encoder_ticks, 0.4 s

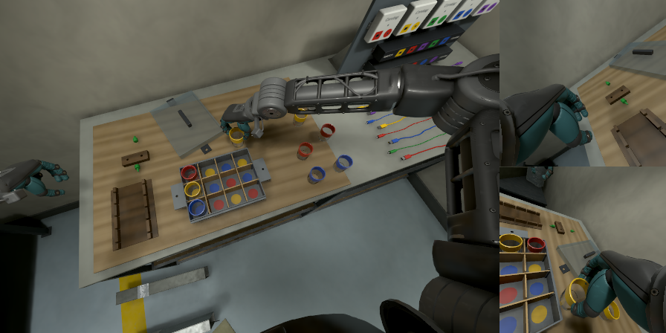R joints 101 42 -115 102 80 -35 22, 571 -98 160, 1 0 -100, 72 70 1, 45, tips 15 15 125, 24 75 126, 7 75 125, -10 43 56. L joints 65 81 -68 109 67 -56 32, 546 420 200, 0 0 -100, -100 1 0, 27, tips 15 -26 124, 23 -68 125, 6 -68 125, -10 -40 66. Torso joints 416. Base. Camera 216 -20 696, 38 -14 -91, -33 -94 0
3197,2526,738,3206,2959,1646,2298,45,15,15,125,24,75,126,7,75,125,-10,43,56,2790,2974,1270,3283,2812,1412,2412,27,15,-26,124,23,-68,125,6,-68,125,-10,-40,66,416,0,0,2048

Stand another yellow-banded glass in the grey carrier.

3184,2398,761,3226,2828,1603,2519,30,16,30,123,23,67,124,6,68,124,-10,43,56,2791,2974,1271,3283,2812,1412,2412,27,15,-25,124,23,-68,125,6,-68,125,-10,-40,66,416,0,0,2048
